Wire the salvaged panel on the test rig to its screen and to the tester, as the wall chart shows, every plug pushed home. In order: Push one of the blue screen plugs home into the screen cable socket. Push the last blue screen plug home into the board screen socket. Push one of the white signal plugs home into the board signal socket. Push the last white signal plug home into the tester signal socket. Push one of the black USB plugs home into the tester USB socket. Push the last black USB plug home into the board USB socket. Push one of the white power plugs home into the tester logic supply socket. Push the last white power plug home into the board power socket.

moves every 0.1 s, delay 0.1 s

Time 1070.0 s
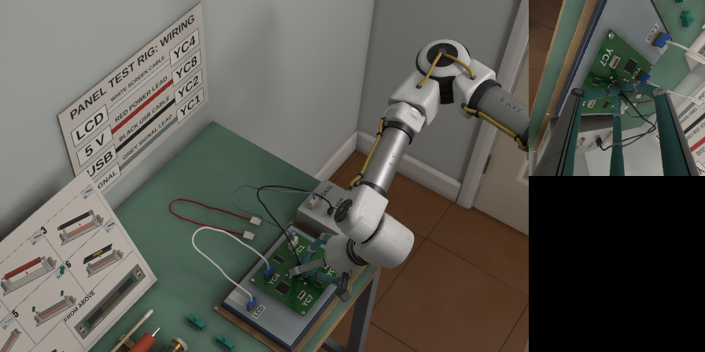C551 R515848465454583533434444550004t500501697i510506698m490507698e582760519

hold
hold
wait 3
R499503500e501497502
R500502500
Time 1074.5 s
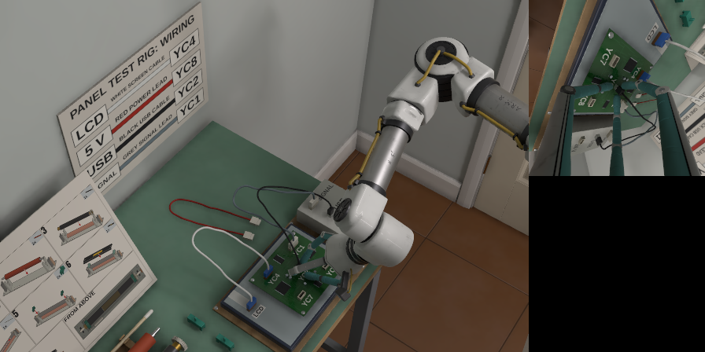C551 R516847465455583533434444550022t500483699i515508700m485509700e581758518

R509480492
R513473489t500502500
R517468486t500503500
R519465485
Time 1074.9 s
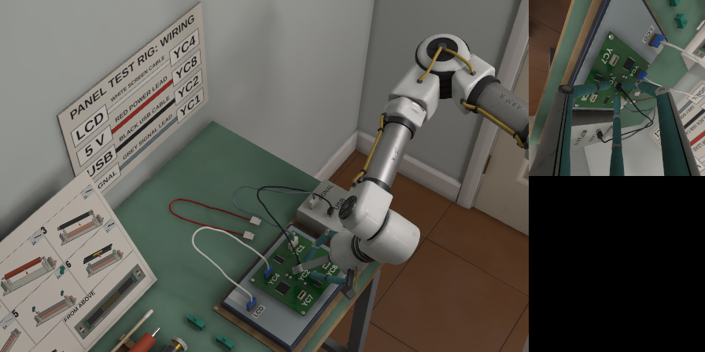C551 R519841462455583532434444550023t500481700i515508700m485509700e581755518

R517468486
R514474488
R509483492
hold
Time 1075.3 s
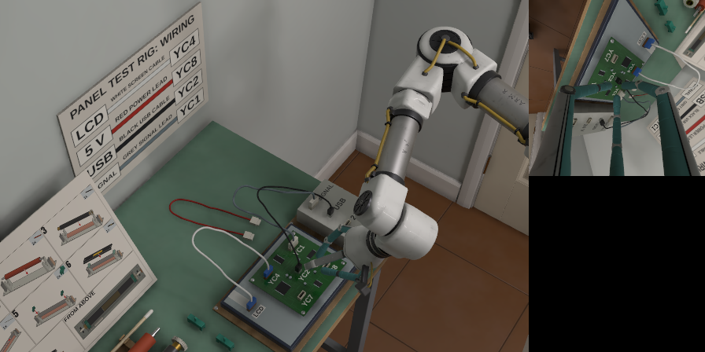C551 R523832458454583532434444550022t500483700i515508700m485509700e580750517

hold
hold
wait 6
Rt500501500
Rt500513501i497500503m502498503
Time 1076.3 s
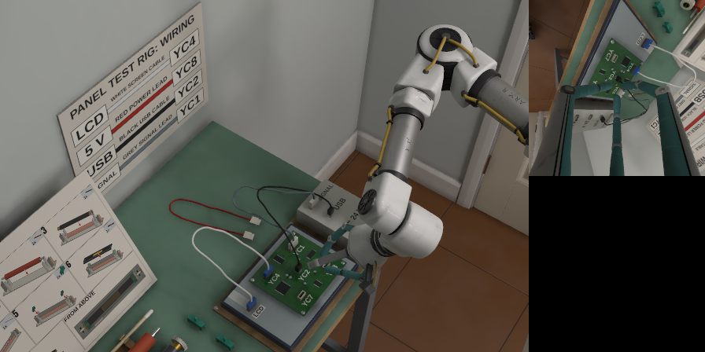C551 R524830458455583533434444550022t500483700i515508700m485509700e580750517

Rt500539500i492499506m506496506
Rt500568490i487498510m510493510
Rt500578474i485497509m512492509
Rt500556473i487497505
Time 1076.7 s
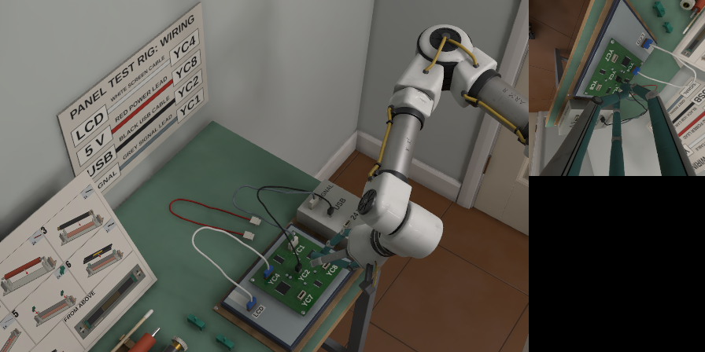C551 R524830458455583533434444550033t500551692i505508711m492504711e580750517

Rt500530479m507496501
Rt500506495m503499500
Rt500491507i497497497m510497495
Rt500469520i501496483m499503482
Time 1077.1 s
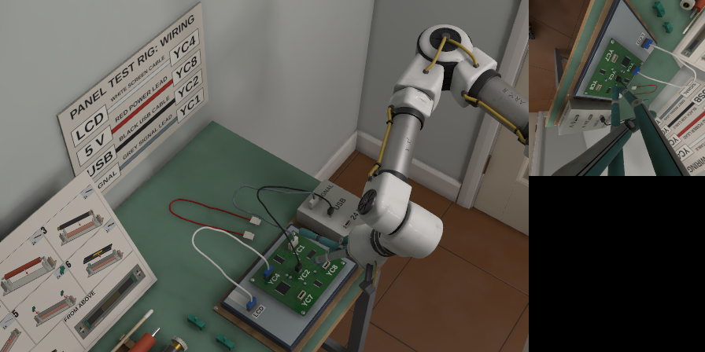C551 R524830458455583533434444550046t500576675i498508712m499497711e580750517

Rt500441526i507497458m492508456
Rt500435520i514501445m483514443
Rt500456507i515502453m483514457
Ri508505472m492510478
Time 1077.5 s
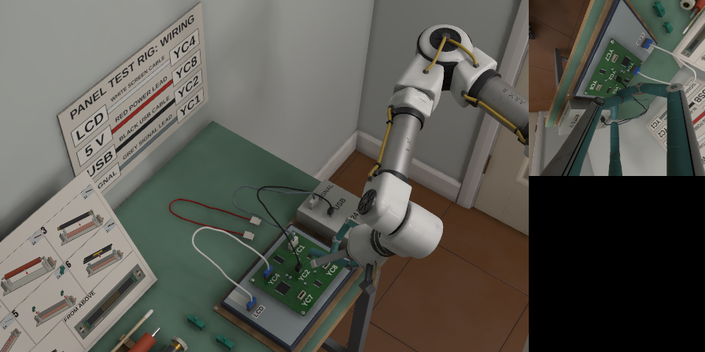C551 R524830458455583533434444550010t500511700i510505658m489505653e580750517

Rt500489500m497503492
Ri503501496m499501498
hold
R499496500498503501500
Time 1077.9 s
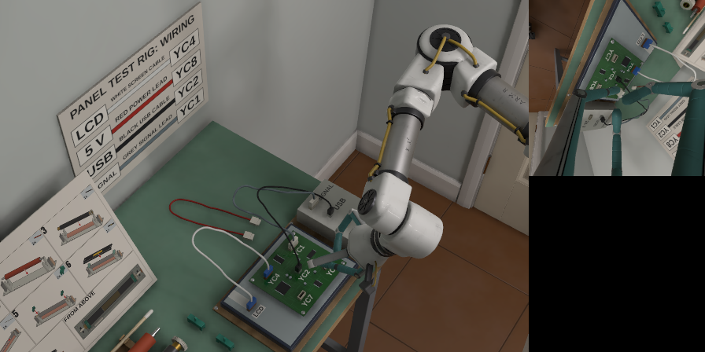C551 R524830458455583533434444550009t500500700i514508646m487508646e580750517

R497492502496506503500
R494486506493511504500
R492482508490515506500
R490479510488518507500
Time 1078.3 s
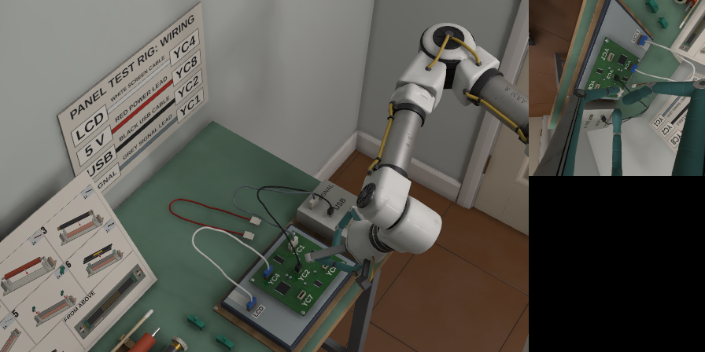C551 R523827460455583532441445559009t500500700i514508646m487508646e582750519

R489477511487520508500
R489477511487520508500
R490477511487520508500
R489477511487520508500
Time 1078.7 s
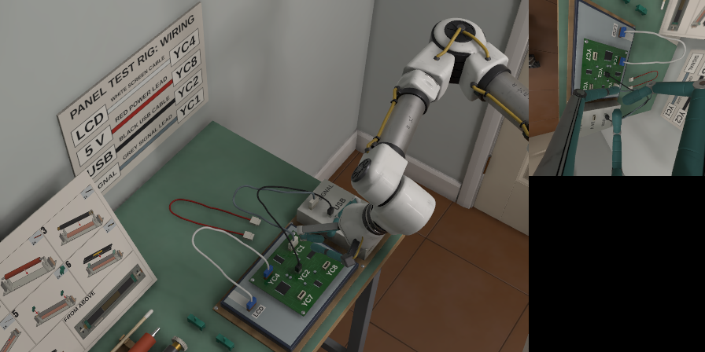C551 R519820463454584530460451577009t500500700i514508646m487508646e587750522

R489476511487520507500
R489476511487520507500
R489476511487520507500
R489477511487521508500
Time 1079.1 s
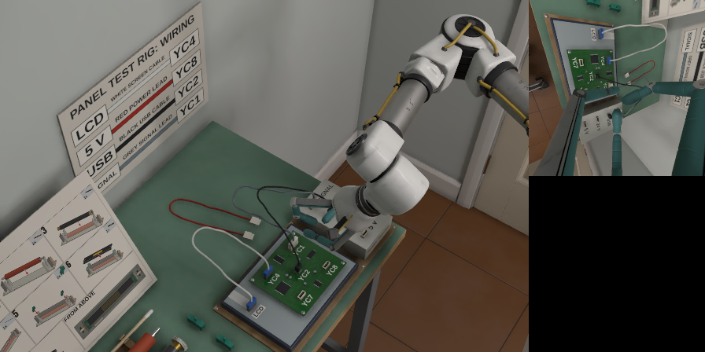C551 R516813467454584528482461590009t500500700i514508646m487508646e592749525

R488479511487521508500
R486484512487521508500
R483489514487520508500
R480494515487520508500
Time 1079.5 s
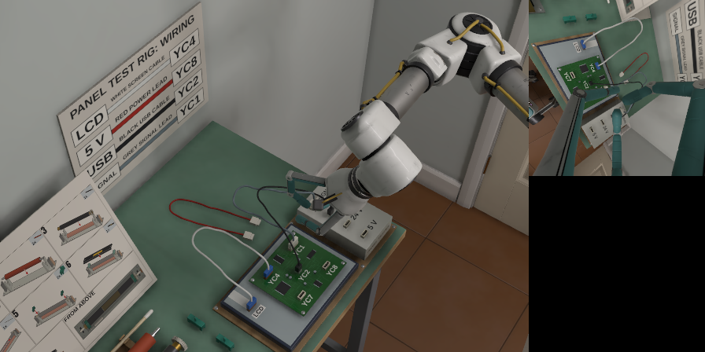C551 R511808471453584526506473596009t500500700i514508646m487508646e594750526

R478497516488520508500
R478499516488520508500
R477499517487520508500
R477499517487520508500
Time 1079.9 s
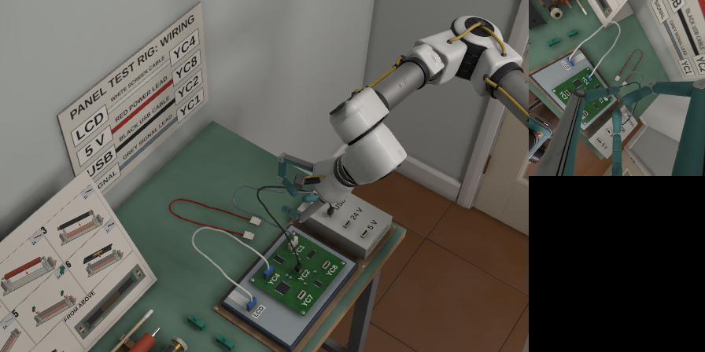C551 R504808477451583525529488595009t500500700i514508646m487508646e596753527

R477499517487520508500
R477499516487520508500
R477499516487520508500
R478499516487520508500
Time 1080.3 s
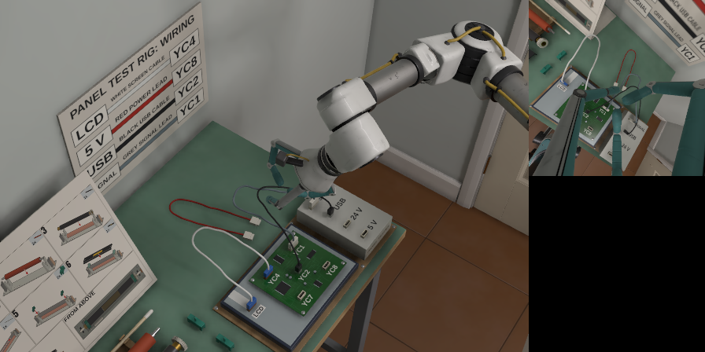C551 R497808483450583524550505587009t500500700i514508646m487508646e596756527

R478498517487520508500
R478499516487520508500
R477499516487520508500
R477499516488520508500
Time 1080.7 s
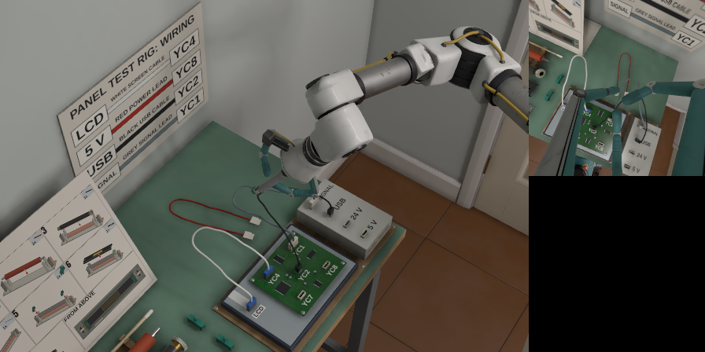C551 R490808488448582524566521572009t500500700i514508646m487508646e596759527

R477499516488520508500e497505498
R478499516488521508500e497506498
R478499516487521508500
R477499516487520508500
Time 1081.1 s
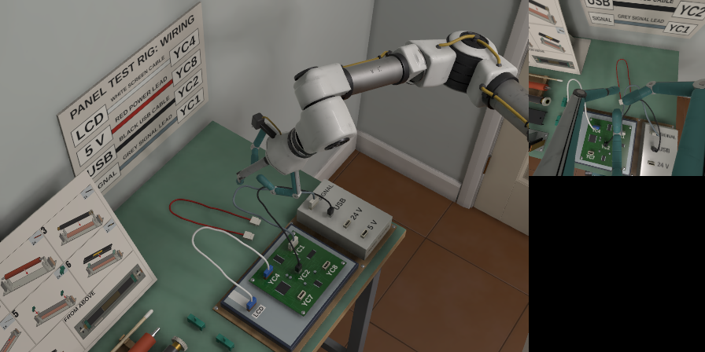C551 R483808494446581525578536552009t500500700i514508646m487508646e594761526

R477499516487520508500
R477499516487520508500
R478499516487520508500
R478502516487520508500
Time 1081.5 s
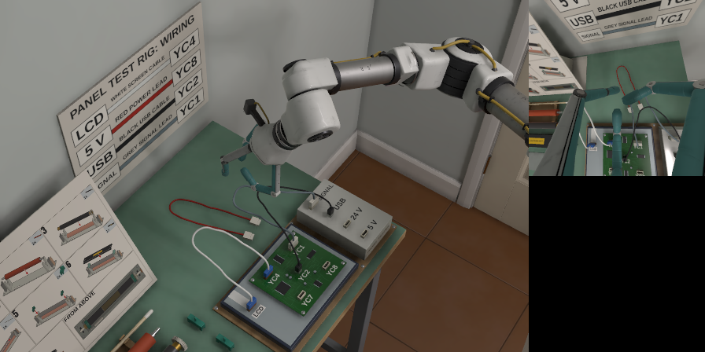C551 R475808500445580525583548528009t500500700i514508646m487508646e592764524

R477506516488520508500
R477519515489519507500
R476532514490517507500
R476545514490515506500
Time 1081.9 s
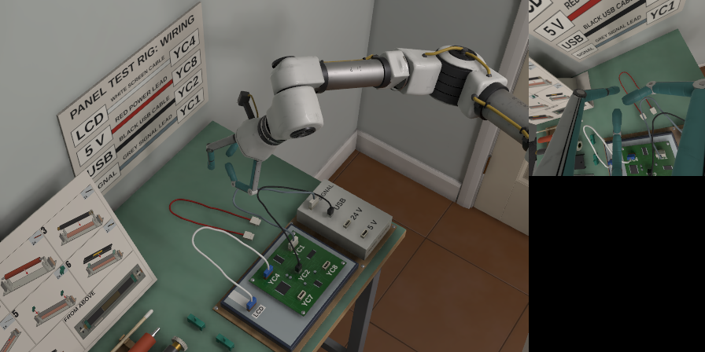C551 R468812505444579526582557504009t500500700i514508646m487508646e589768522

R476552514491514506500
R476555514491514506500
R476556513491514506500
R476557513491515506500
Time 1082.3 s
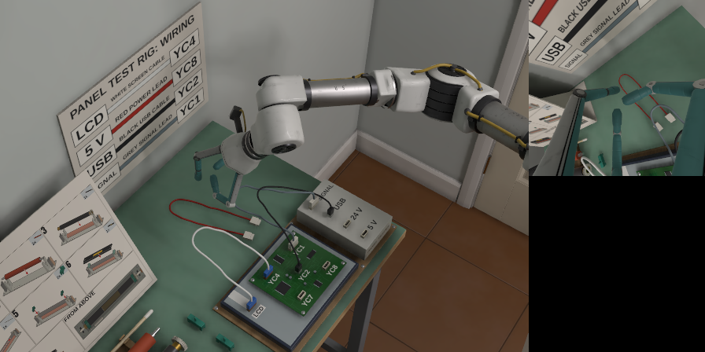C551 R460829510444578527578561486009t500500700i514508646m487508646e586777518

R476556512491514506500
R480549511493513506500
R484539509494510505500
R490524505
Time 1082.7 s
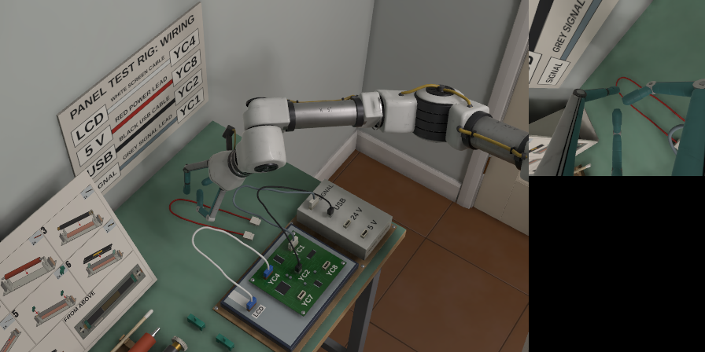C551 R453845514443577528571563469009t500500700i514508646m487508646e583785512

hold
hold
hold
R501499498500501500500
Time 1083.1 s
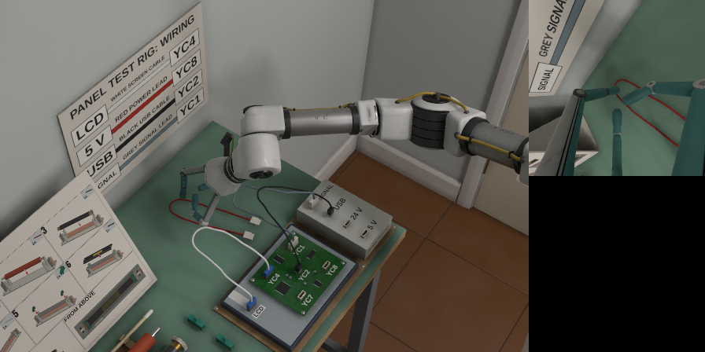C551 R452849516442577528569564467009t500500700i514508646m487508646e582787511

hold
hold
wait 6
R499502499500499501500
R499507499501499501500
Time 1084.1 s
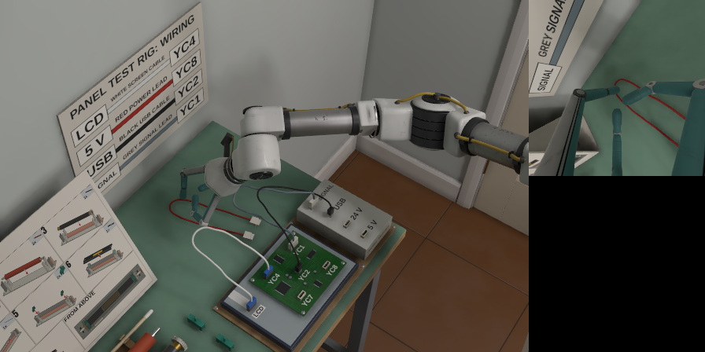C551 R452849515443577529569564466009t500500700i514508646m487508646e582787511

R498514499501499502500
R497518499501499503500
R497518499501500503500
R497515500
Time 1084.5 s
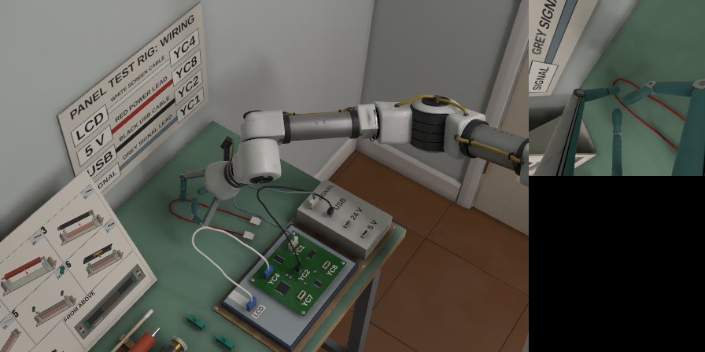C551 R451853516441575528568566467009t500500700i514508646m487508646e582790510

R498511499
R499507499
hold
R500500499
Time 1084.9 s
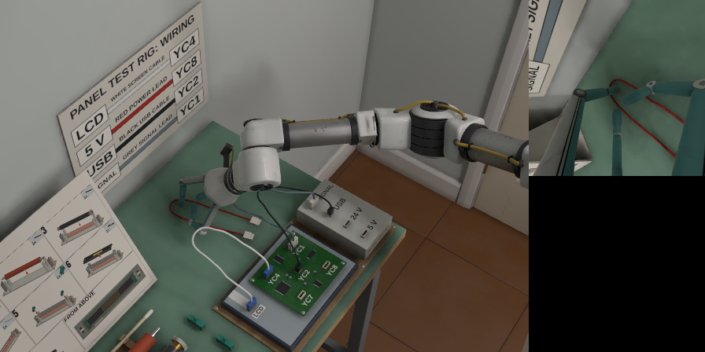C551 R450857516440575529567567467009t500500700i514508646m487508646e582791509

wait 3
R500499499
hold
hold
R501499498
hold
hold
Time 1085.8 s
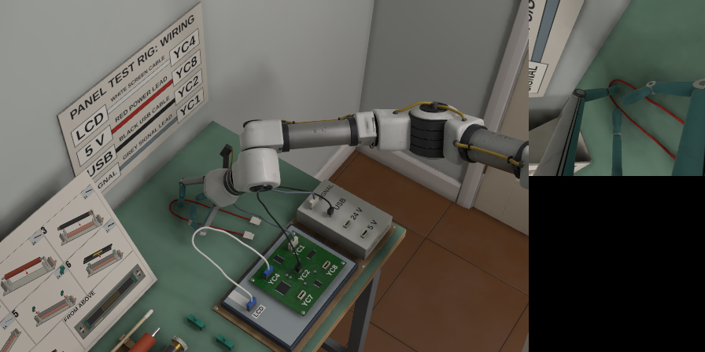C551 R450857516440574529567567467009t500500700i514508646m487508646e582791509

hold
R500499499
R500500499
hold
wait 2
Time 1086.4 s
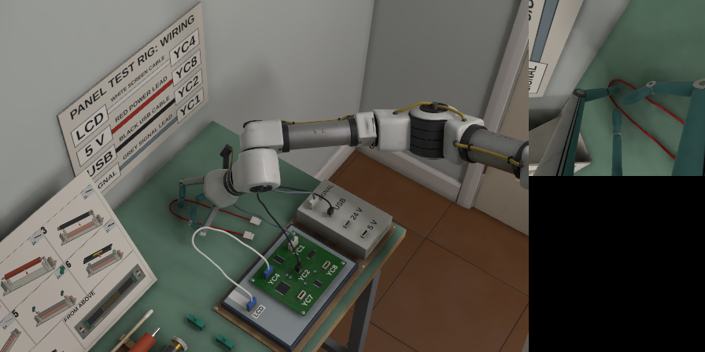C551 R450858516440574529567567467009t500500700i514508646m487508646e582791509

hold
R501500498
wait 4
R501500499
hold
hold
hold
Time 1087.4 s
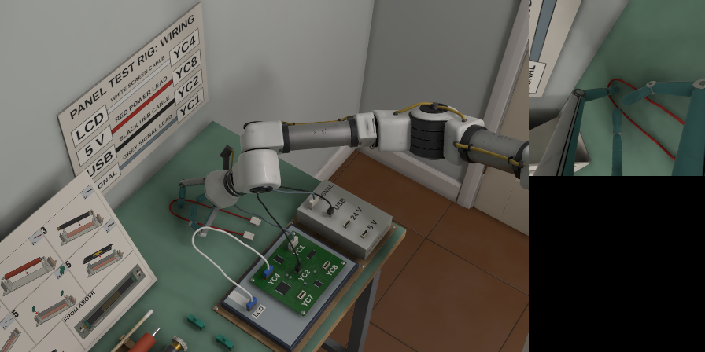C551 R450858516440574529567567467009t500499700i514508646m487508646e582792509

R498499502501500501500
R495500505
R490500509502500502500t500501500
R487500512502500503500
R484501515502500504500t500501500
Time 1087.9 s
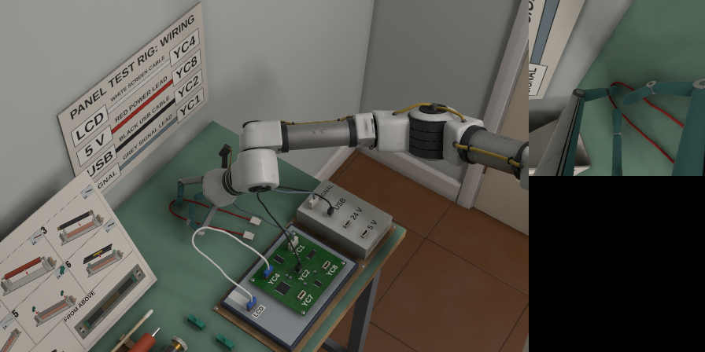C551 R448858518439573530566568468009t500500700i514508646m487508646e580791508

R484501517502500504500
R484501519502500505500
R484501520502500505500
R484501522503500505500
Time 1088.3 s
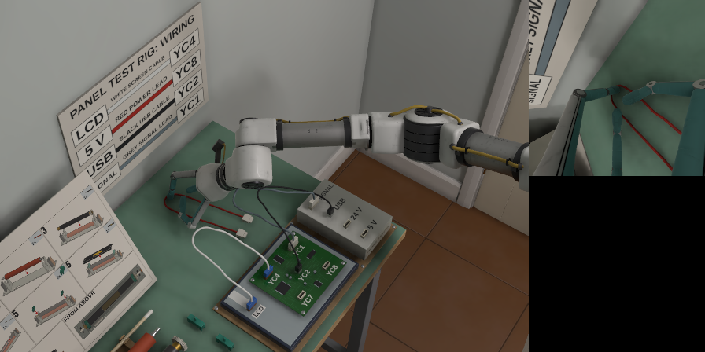C551 R442858524435570531562572469009t500500700i514508646m487508646e578791506

R484501524503500505500
R484501525503500505500
R486501526503500505500
R492501527502500504500
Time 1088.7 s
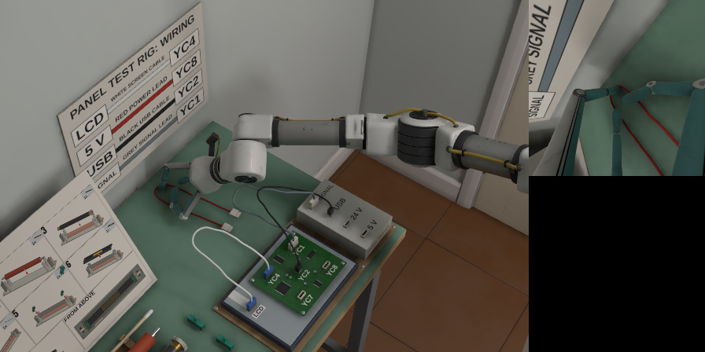C551 R437858532432565533559576472009t500500700i514508646m487508646e574791503

R500501528502500503500
R509500531
R515500533
R519500533t500502499
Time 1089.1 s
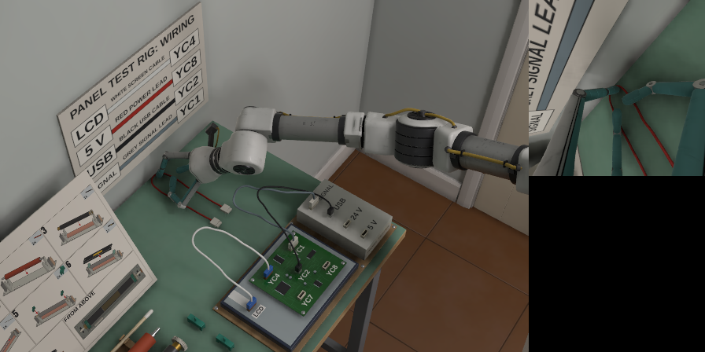C551 R438858541430563534557578473009t500499700i514508646m487508646e575791504

R521500532
R523500531
R524500528
R528499524500500499500
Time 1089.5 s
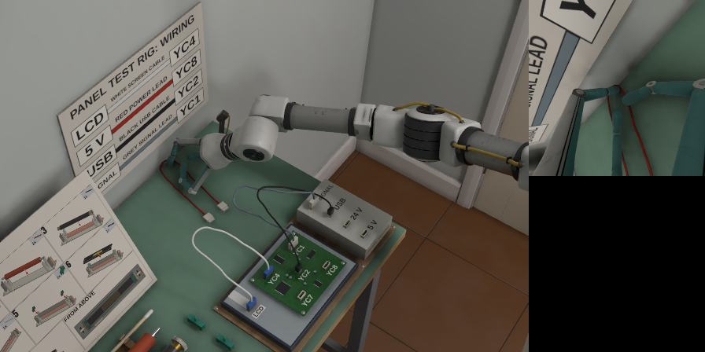C551 R444859551430563534557578473009t500499700i514508646m487508646e581791508

R531499520499500498500t500503499
R534499517
R536499515499500498500
R536499514499500498500
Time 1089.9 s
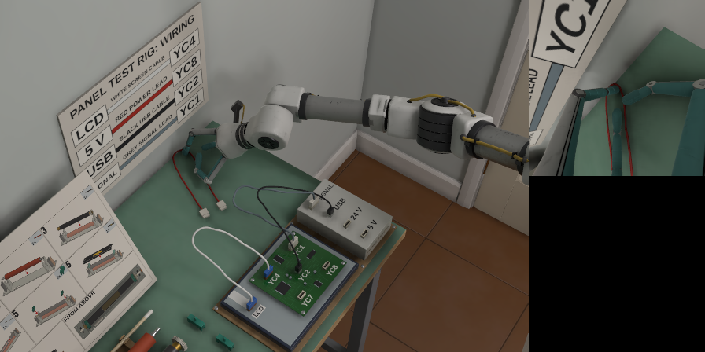C551 R454859557431564533558577472009t500499700i514508646m487508646e590792514

R535499514499500497500
R531499511t500503499
R525499509
R517499505t500504499
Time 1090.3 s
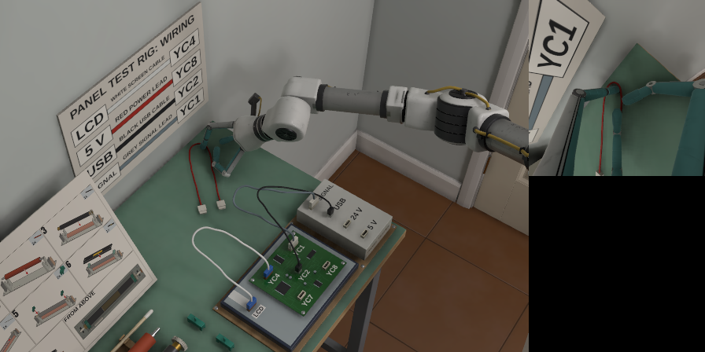C551 R463858561433566533560575471009t500499700i514508646m487508646e599792519

hold
hold
hold
hold
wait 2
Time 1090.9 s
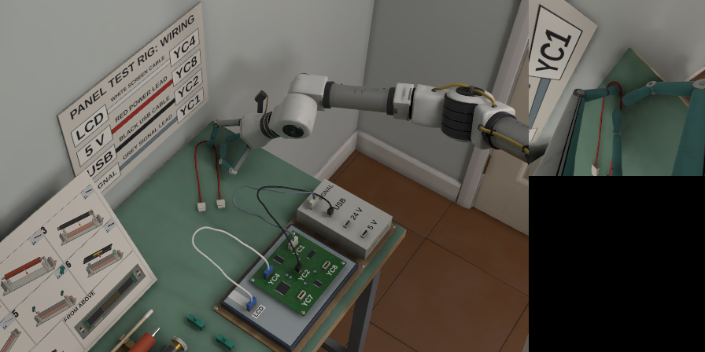C551 R466858562433566533560575471009t500500700i514508646m487508646e601792520

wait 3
R507500498499499498500
R514499498499497497500
R525499499498495496500
R534499499498493495500t500502499
R540499499498492494500
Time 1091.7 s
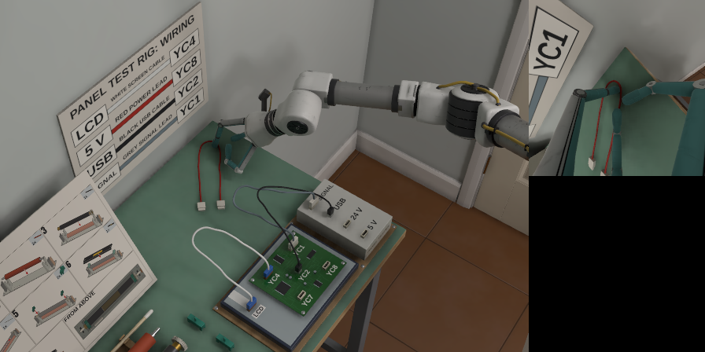C551 R471858561434569529563572472009t500500700i514508646m487508646e606791523

R542498498498491494500
R542498495498488493500t500503499
R541498492498485492500
R540497489498482491500
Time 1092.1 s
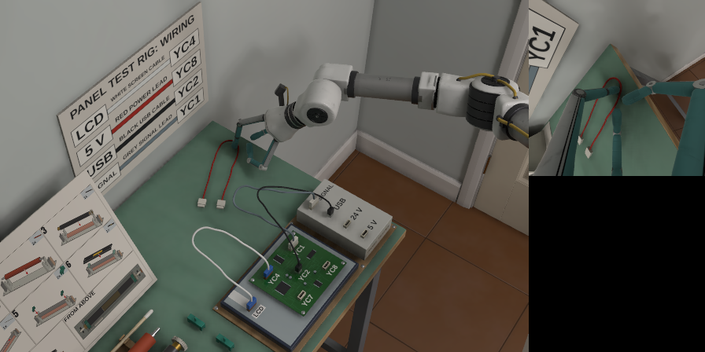C551 R484858560436574520571567479009t500500700i514508646m487508646e617789527

R538497486498480490500
R538498484498478490500
R537498483498477490500
R534498482499478490500
